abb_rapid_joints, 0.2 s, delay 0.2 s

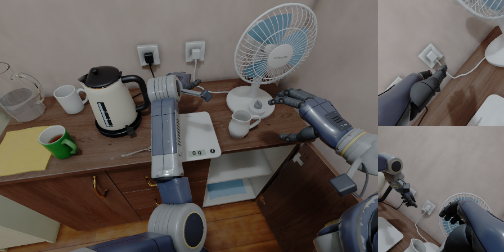R joints 95 16 -37 137 80 -84 -26, 380 -283 1029, 65 25 -72, 69 20 69, 76, tips 15 1 125, 21 92 126, 4 92 125, -12 91 122, -27 92 108. L joints -58 56 49 77 -31 -59 -18, 630 -72 922, 32 -5 -95, -89 33 -32, 0, tips 64 -95 80, 23 -81 105, 5 -84 111, -13 -79 106, -32 -69 92. Torso joints 507. Camera 109 -14 1365, 64 -10 -76, -16 -99 0
T_ROB_R: MoveAbsJ [95.0,15.8,-37.0,136.5,79.7,-83.6,-25.7], vmax, fine, tool0;
T_ROB_R: g_MoveTo 75.8;
T_ROB_R: Set_thumb [15.1,1.2,124.6];
T_ROB_R: Set_index [21.0,91.8,125.6];
T_ROB_R: Set_middle [4.1,92.1,125.2];
T_ROB_R: Set_ring [-12.4,91.3,121.6];
T_ROB_R: Set_little [-27.3,92.5,108.0];
T_ROB_L: MoveAbsJ [-57.7,56.3,49.4,76.6,-31.2,-59.0,-17.8], vmax, fine, tool0;
T_ROB_L: g_MoveTo 0.0;
T_ROB_L: Set_thumb [64.5,-95.4,79.7];
T_ROB_L: Set_index [23.2,-80.6,105.4];
T_ROB_L: Set_middle [4.8,-84.3,111.1];
T_ROB_L: Set_ring [-13.4,-78.8,105.9];
T_ROB_L: Set_little [-31.5,-69.1,91.5];
Set_torso [507.4];

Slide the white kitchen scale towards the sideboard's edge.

T_ROB_R: MoveAbsJ [89.5,-11.1,-26.1,133.9,89.6,-86.4,-57.0], vmax, fine, tool0;
T_ROB_R: g_MoveTo 62.5;
T_ROB_R: Set_thumb [15.1,7.6,124.5];
T_ROB_R: Set_index [21.0,84.1,125.4];
T_ROB_R: Set_middle [4.1,84.0,125.2];
T_ROB_R: Set_ring [-12.3,84.9,121.6];
T_ROB_R: Set_little [-27.4,86.5,109.1];
T_ROB_L: MoveAbsJ [-56.5,55.6,49.4,74.4,-29.4,-55.6,-19.0], vmax, fine, tool0;
T_ROB_L: Set_index [23.6,-80.6,105.5];
T_ROB_L: Set_middle [4.8,-84.3,111.0];
T_ROB_L: Set_ring [-13.5,-79.3,106.4];
T_ROB_L: Set_little [-31.5,-69.0,91.5];
Set_torso [506.4];
